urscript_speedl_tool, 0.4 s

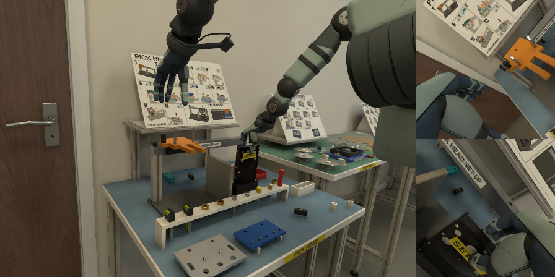R 164 221 860, -1 100 0, -58 -1 81, 14, tips 13 27 104, 20 54 105, 5 54 105, -8 35 47. L -78 31 565, 0 100 0, 58 0 -81, 81, tips 13 10 103, 18 -89 104, 3 -89 105, -11 -90 102. Base. Camera 401, 1 21 98, 100 -5 0

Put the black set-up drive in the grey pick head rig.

speedl(in_tool([0.000, -0.002, 0.021, 0.00, 0.00, 0.00]), a=5) # right
rq_move(254) # right
set_thumb([0.000, 0.000, 0.000]) # right
set_index([0.000, 0.000, 0.000]) # right
set_middle([-0.001, 0.003, 0.003]) # right
set_ring([0.000, 0.002, -0.002]) # right
speedl(in_tool([0.000, 0.000, 0.000, 0.00, 0.00, 0.00]), a=5) # left
rq_move(0) # left
set_thumb([0.000, 0.000, 0.000]) # left
set_index([0.000, 0.000, 0.000]) # left
set_middle([0.000, 0.000, 0.000]) # left
set_ring([0.000, 0.000, 0.000]) # left
set_base([0.000, 0.000, 0.000])
